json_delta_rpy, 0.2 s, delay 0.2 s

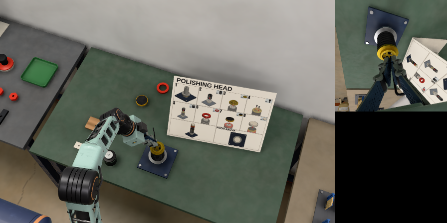R 464 -102 175, 18 -43 -88, 92 38 0, 3. Base. Camera -153 -289 1614, 47 10 -88, 20 -98 0

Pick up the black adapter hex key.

{"arm": {"position": {"x": -0.7, "y": 0.4, "z": -5.0}, "rotation": {"roll": 0.0, "pitch": 0.0, "yaw": -0.5}, "grip": 0.00}}
